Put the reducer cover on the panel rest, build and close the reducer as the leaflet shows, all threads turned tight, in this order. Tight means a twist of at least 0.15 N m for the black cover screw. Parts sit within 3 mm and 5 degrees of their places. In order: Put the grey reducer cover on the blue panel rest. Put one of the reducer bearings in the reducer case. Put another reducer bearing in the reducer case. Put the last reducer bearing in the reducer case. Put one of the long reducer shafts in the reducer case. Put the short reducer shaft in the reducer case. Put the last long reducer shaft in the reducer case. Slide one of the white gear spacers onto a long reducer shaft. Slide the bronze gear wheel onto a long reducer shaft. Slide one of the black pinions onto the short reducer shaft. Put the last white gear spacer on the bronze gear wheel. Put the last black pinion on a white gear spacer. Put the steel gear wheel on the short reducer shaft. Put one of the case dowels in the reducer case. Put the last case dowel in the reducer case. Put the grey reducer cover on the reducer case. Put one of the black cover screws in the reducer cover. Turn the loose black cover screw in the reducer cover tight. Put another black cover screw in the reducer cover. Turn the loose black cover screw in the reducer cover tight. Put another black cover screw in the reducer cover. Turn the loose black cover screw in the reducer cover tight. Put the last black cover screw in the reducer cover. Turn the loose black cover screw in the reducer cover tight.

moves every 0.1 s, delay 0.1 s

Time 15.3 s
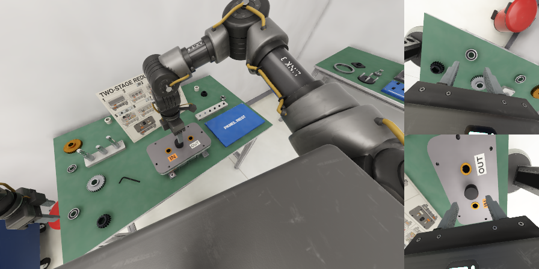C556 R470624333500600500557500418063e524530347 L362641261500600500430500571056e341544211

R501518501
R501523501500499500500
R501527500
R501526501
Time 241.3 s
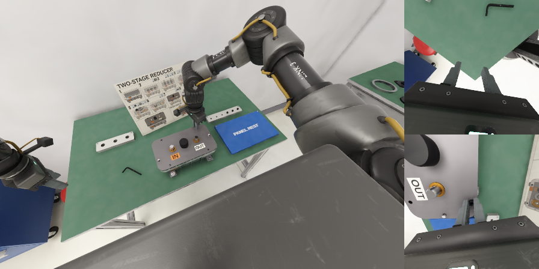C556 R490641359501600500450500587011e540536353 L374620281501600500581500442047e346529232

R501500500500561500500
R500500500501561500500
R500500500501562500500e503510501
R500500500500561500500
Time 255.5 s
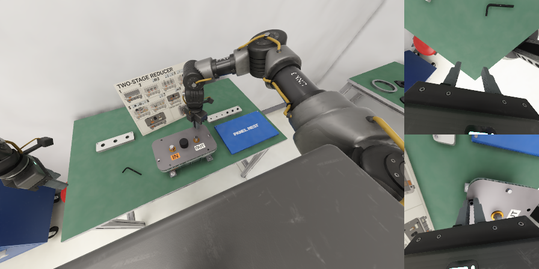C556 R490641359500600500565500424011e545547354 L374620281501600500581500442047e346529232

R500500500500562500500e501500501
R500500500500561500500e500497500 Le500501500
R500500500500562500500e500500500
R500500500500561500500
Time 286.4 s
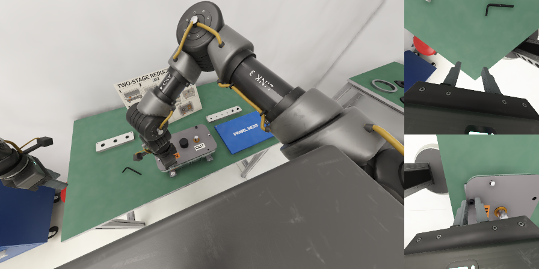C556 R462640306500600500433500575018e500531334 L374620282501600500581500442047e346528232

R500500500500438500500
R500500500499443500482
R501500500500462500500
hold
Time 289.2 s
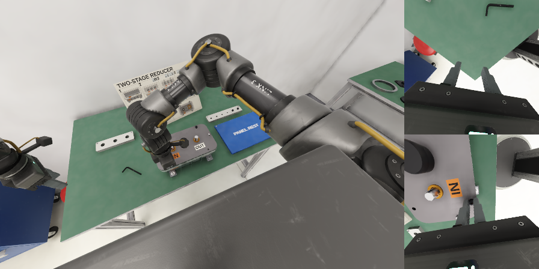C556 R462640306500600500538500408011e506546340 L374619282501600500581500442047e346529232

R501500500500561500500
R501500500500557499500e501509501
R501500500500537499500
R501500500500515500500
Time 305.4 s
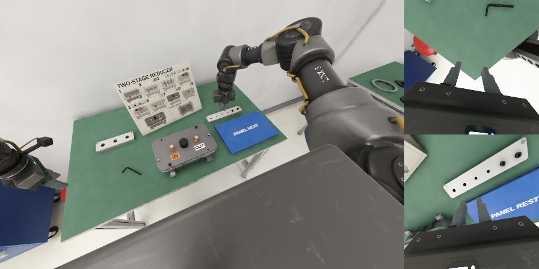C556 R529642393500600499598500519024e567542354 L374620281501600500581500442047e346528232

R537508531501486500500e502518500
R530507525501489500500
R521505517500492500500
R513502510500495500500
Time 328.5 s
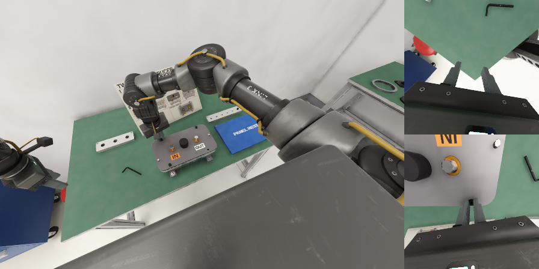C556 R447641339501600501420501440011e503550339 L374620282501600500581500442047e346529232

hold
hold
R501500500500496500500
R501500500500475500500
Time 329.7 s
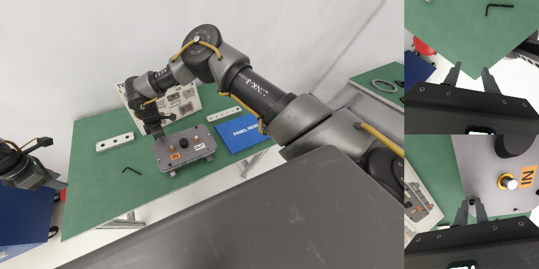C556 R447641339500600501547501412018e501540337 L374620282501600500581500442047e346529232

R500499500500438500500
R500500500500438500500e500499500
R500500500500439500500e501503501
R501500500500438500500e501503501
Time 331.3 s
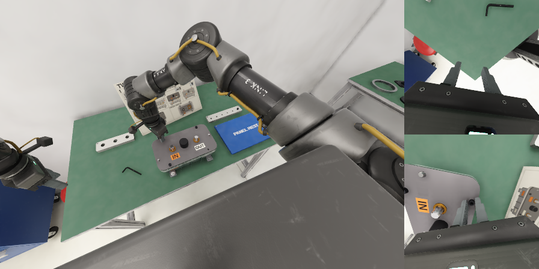C556 R447641339501600500419500558018e500539336 L374620282501600500581500442047e346529232

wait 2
R500500500500500500500
hold
R500500500500504500500
R500500500500524500500
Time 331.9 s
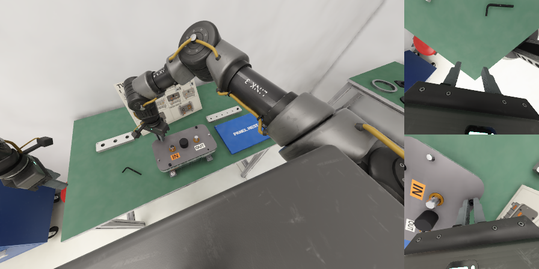C556 R447641339501600500408500538011e500538335 L374620282501600500581500442047e346529232

R500500500500547500500
R500500500500559500500
R500500500500561500500
R500500500500562500500
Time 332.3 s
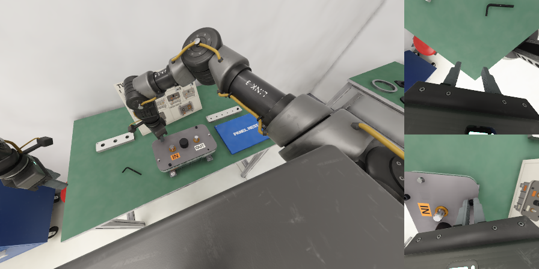C556 R447641339501600500441501581011e501543337 L374620282501600500581500442047e346529232

R500500500500561500500
R500500500500561500500e503509503
R500500500500561501500e502500502 Le500498500
R500500500500561501500e502497502
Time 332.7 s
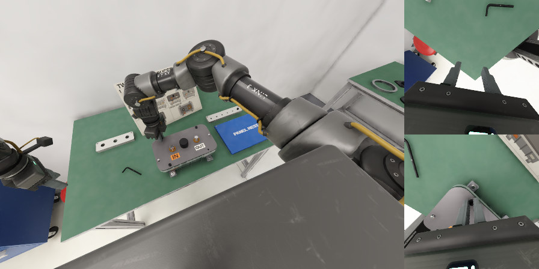C556 R447640339501600499524500597011e503548338 L374619282501600500581500442047e346528232

R500500500500561500500e500500501
R500500500500562500500e501501500
R500500499500562500500e501501501
R500500499500561500500e500500501
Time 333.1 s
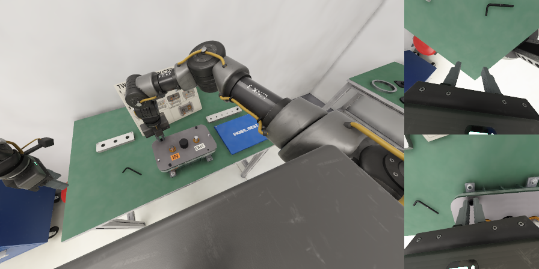C556 R447641339500600500590501544011e503549339 L374620281501600500581500442047e346529232

R500500499500562500500e499500501
R500500500500562500500e500502500
R500500500500561500500e499502501
R500500500500561500500e499500500
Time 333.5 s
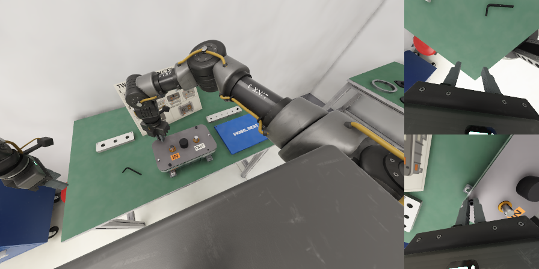C556 R447641339499600500592501460011e503549339 L374620281501600500581500442047e346528232

R500500500500562500500e498498500
R500500500500562500500e498499500
R499500500500561500500e498500499
R499500500500561500500e498500499
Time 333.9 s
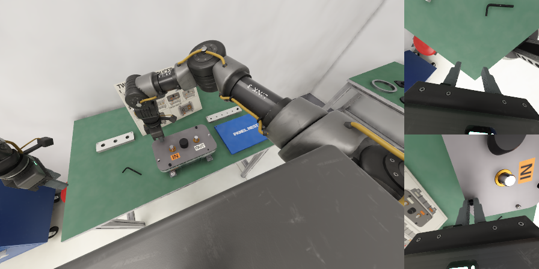C556 R447641339500600501528501404011e503549339 L374620282501600500581500442047e346528232

R499500500500562501500e500501501
R500500500500561501500e502504502
R500500500500558500510e499501500
R500500500500537500507
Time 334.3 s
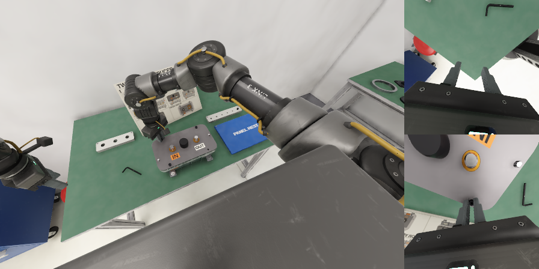C556 R447641339500600501444501417011e503549339 L374620282501600500581500442047e346528232

hold
hold
hold
R500500500500500500500
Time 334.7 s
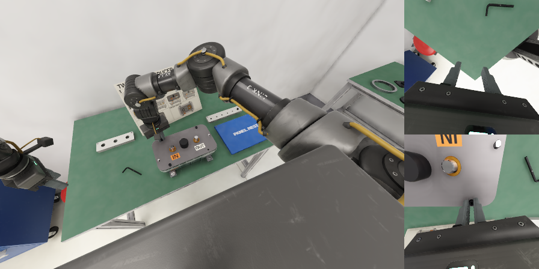C556 R447641339501600501420501439011e503549339 L374620282501600500581500442047e346528232

R500500500500496500500
R500500500500476500500
R500500500500454500500
R500499500500441500500e496483497
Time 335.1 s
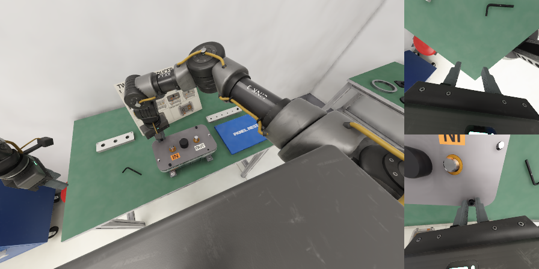C556 R447641339500600501424501435018e503549338 L374620282501600500581500442047e346528232

R500499500500439500500
R500499500500438500500
R501500500500438500500e495484495
R501500500500438500500e496488496
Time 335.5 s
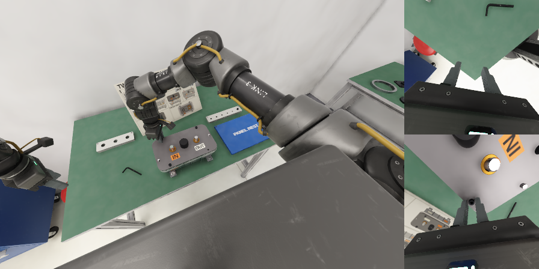C556 R447641339500600501505501400018e501543337 L374620282501600500581500442047e346529232

R500499500500439500500e501495500
R500500499500439500500
R500500500500439500500e500499500
R500499500500439500500e501500501
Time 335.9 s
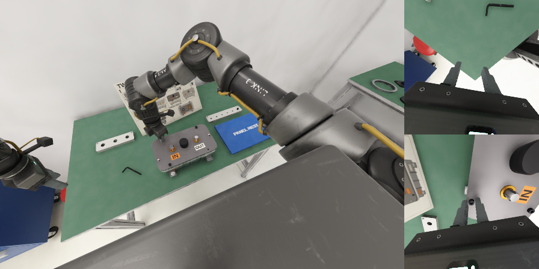C556 R447641339500600500580501440018e500539336 L374619281501600500581500442047e346528232

R500500500499439500500e503504503
R501500501500439500500
R501500500500438500500e500499500
R500500499500439500500e501502501
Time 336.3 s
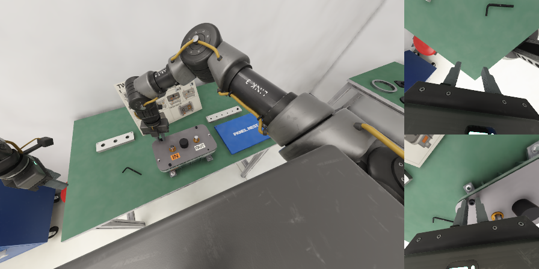C556 R447641339500600499597501523018e500539336 L374620281501600500581500442047e346528232

R500500500500439500500e501502501
R500500501500438500500e501500501
R500500500500438500500e500499500
R500500500500439500500e500500500
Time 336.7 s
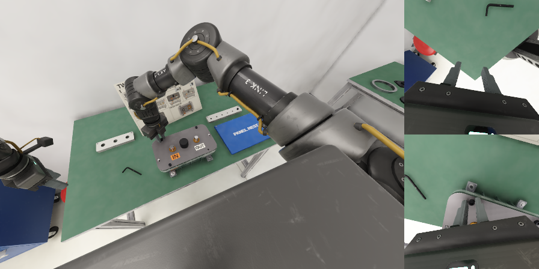C556 R447641339500600499544501590018e500539336 L374620282501600500581500442047e346528232

R500500500500439500500e500499500
R500500500500439500500e500498500
R501500500500439500500e500499500
R501499500500439500500e500500500
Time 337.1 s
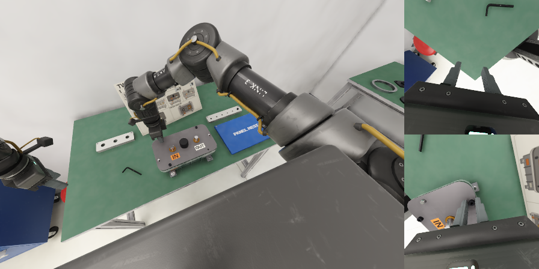C556 R447641339500600500460501592018e500539336 L374620282501600500581500442047e346528232

R500500500500443500482e501502501
R500500500500462500500
hold
hold
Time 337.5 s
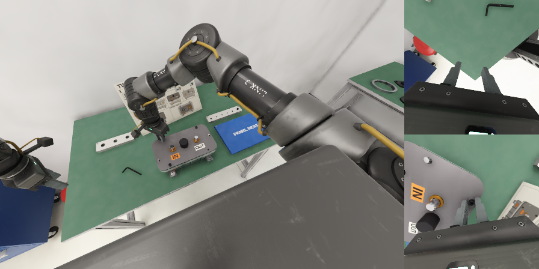C556 R447641339501600500409500541018e500540336 L374620282501600500581500442047e346528232

R500500500500500500500
hold
hold
hold
R500500500500523500500
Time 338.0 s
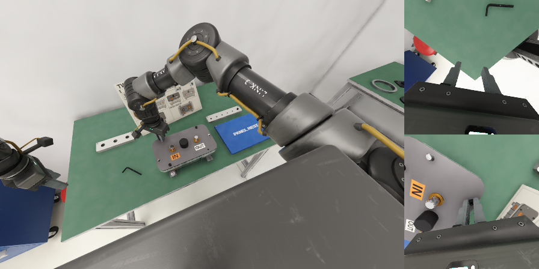C556 R447641339501600500408501539011e500539336 L374620282501600500581500442047e346528232

R500500500500545500500
R500500500500556500500
R500500500500558500500
R500500500500558500500
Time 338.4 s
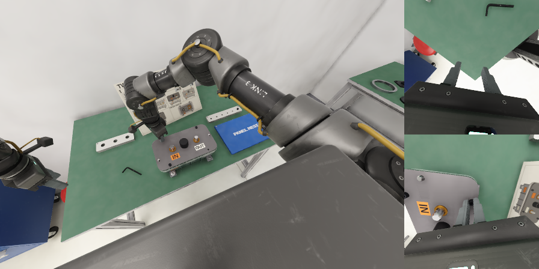C556 R447641339501600500438501578011e501543337 L374620282501600500581500442047e346528232

R500500500500557500500
R500500500500558500500e503509502
R500500500500558501500e503502503
R500500500500557501500e503501503
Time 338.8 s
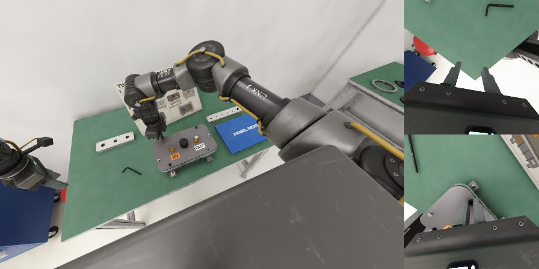C556 R447641339501600499515501599011e503549338 L374620282501600500581500442047e346528232

R500500500500557500500e501501501
R500500500500558500500e500500501
R500500500500558500500e500500501
R500500500500557500500e499498501
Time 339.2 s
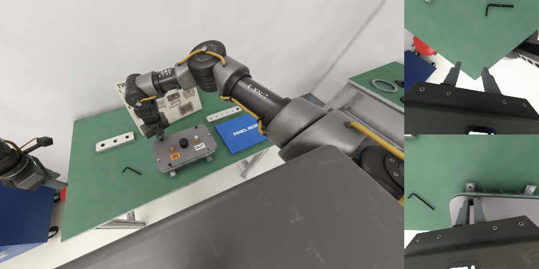C556 R447641339500600499583501556011e503549339 L374620282501600500581500442047e346528232

R500500500500558500500e500501501
R500500500500558500500e501501500
R500500500500557500500e499500501
R500500500500558500500e498500501
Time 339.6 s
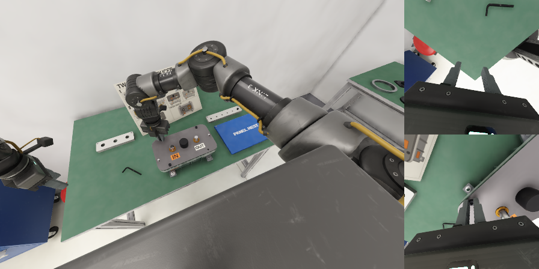C556 R447641339499600500598501479011e504549339 L374620282501600500581500442047e346528232

R500500500500556500500e499500500
R500500500500543500500
R500500500500529500500e499500500
R500500500500522500500
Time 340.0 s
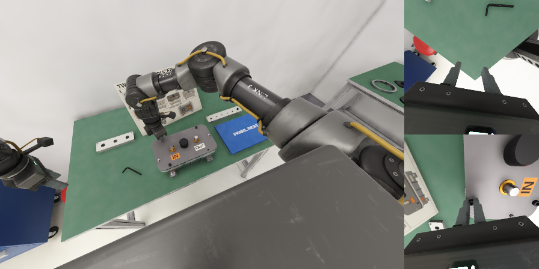C556 R447641339499600500562501421011e504549339 L374620282501600500581500442047e346528232

R500500500500521500500e498496500
R500500500500521500500
R500500500500520500500
R500500500500520500500e501501499
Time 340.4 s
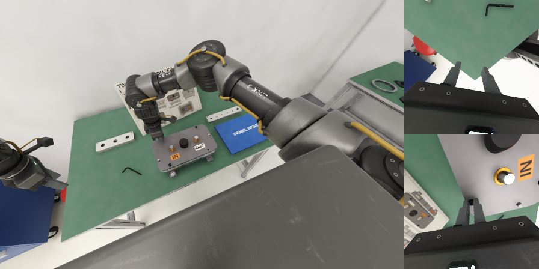C556 R447641339500600501533501406011e503549339 L374620282501600500581500442047e346528232

R500500500500520500500e498496499
R500500500500496500500e500502500
Re501505501
hold
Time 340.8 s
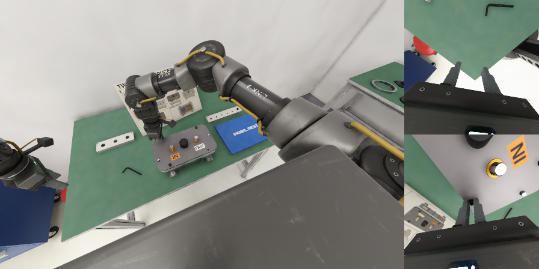C556 R447642339500600501508501400011e503549339 L374620282501600500581500442047e346529232

hold
hold
R500500500500500500510
R500500500500500500507
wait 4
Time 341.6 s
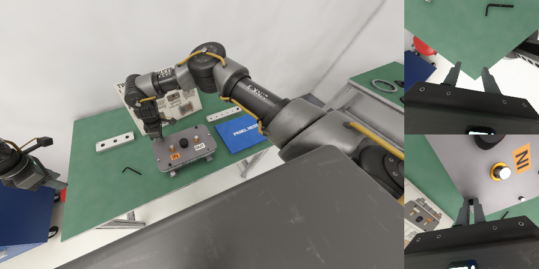C556 R447641339500600500520500402011e503549339 L374620282501600500581500442047e346528232

hold
hold
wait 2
R501497500
R501493500e500489501
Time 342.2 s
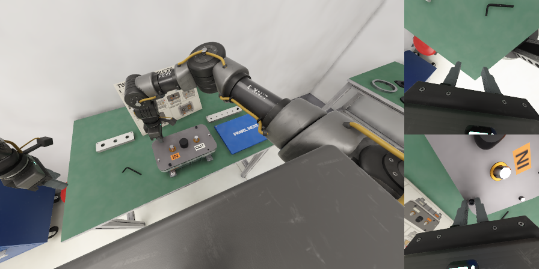C556 R447641339500600500520500402018e503550339 L374620282501600500581500442047e346528232

R501487501e500480500
R503483502500498500500
R509481505500495500500
R517483510500492500500
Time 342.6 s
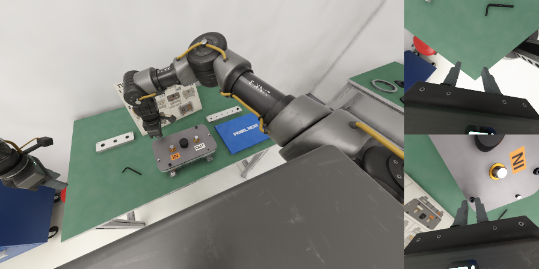C556 R447637340500600501521501402018e504544339 L374620282501600500581500442047e346528232

R527487518500488500500
R536492524499484500503
R546499530499480500500
R552505534500477500500e545492518
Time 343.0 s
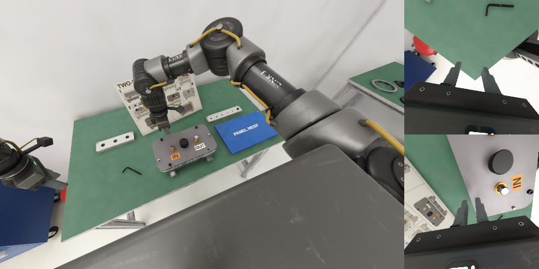C556 R457631346500600501536501407018e514538344 L374620282501600500581500442047e346528232

R555508536500475500500e547492516
R556508537500474500500
R556508537500474500500
R555508537500474500500
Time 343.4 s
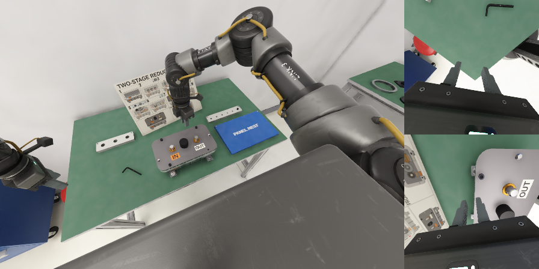C556 R479634360499600500566500425021e533536351 L374620282501600500581500442047e346528232

R555508537500474500500
R556509537501474500503e543507505
R556509536501474500500e543514504
R557509537500473499500e540515502
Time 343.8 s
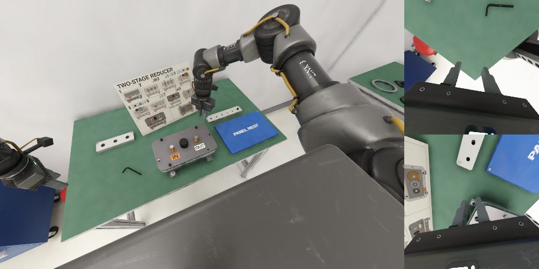C556 R502637376499600500589501454021e551536354 L374620282501600500581500442047e346528232

R556509537500473499500e533513500
R556509537500473500504e529512499
R556508537501474500500e524513498
R555508536501474500500e518514498
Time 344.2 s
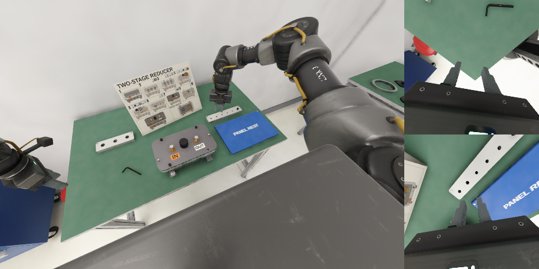C556 R525641391500600499599500490025e565542354 L374620281501600500581500442047e346528232

R554508535501475500500e511517499
R549507533500477500500e503518500 Le499500500
R542507527500480500500e497518500
R532507521500484499500e491517501
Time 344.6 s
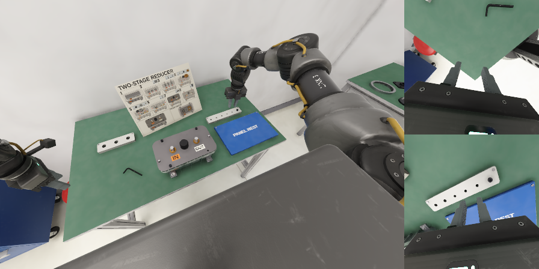C556 R547646405499600500597501524025e569550354 L374622282500600500581500442047e346530233

R521502516501489499500e489511502
R514502510501493500500e493509499
R507501504501496500500e498506500
Re499504500
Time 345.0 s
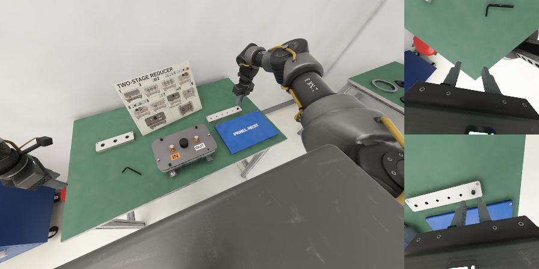C556 R557646412499600500591501541025e567554354 L374620282501600500581500442047e346528232

hold
R500500500
hold
hold
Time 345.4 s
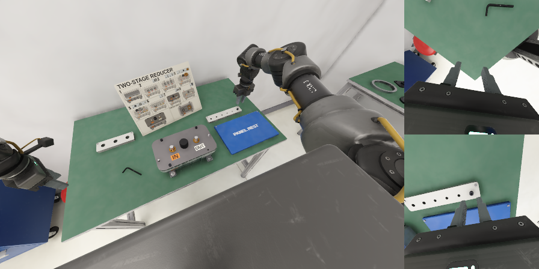C556 R558647412500600500591500542025e566555354 L374620281501600500581500442047e346529232

hold
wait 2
R500504500
R500510500
R499518500
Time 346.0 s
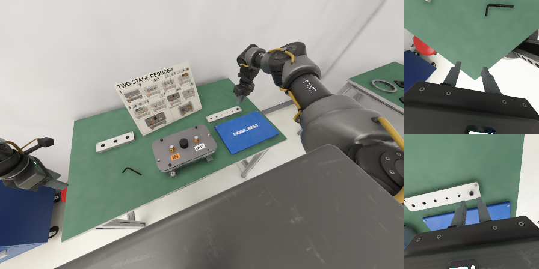C556 R558647413500600500591500542025e566556354 L374620282501600500581500442047e346529232

R500524500500501500500
R500525500
R500522500e490519498
R500515500e494513499
